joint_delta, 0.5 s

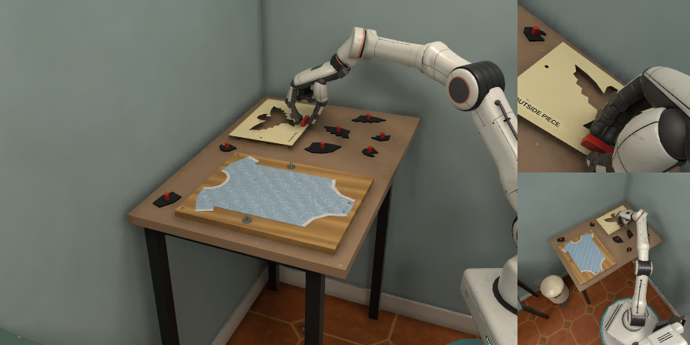R joints 61 40 56 16 62 -67, 541 -625 37, 10 -3 -99, 92 -38 10, 21, tips 21 45 176, 34 87 178, 9 87 178, -14 57 94, -30 55 85. Torso joints 301. Base. Camera 650 978 745, 2 -87 -49, -100 -1 -3

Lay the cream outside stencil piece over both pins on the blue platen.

R505485532537470482491t500505500i500493499m500494499r500499500l500500500 B500500500
